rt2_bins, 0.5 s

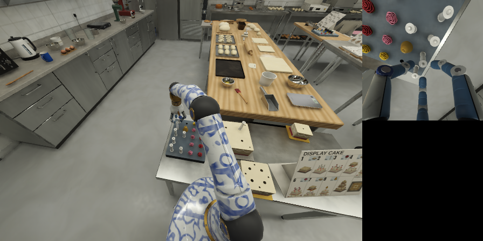R 574 297 145, -1 -1 -100, 8 100 -1, 39, tips 0 -27 147, 24 14 147, -24 14 146. Base. Camera 16 165 801, 64 12 -76, 18 -98 0

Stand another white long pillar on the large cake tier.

0 128 129 117 128 128 128 185 128 128 128 128 128 128 128 128 128 128 128 128
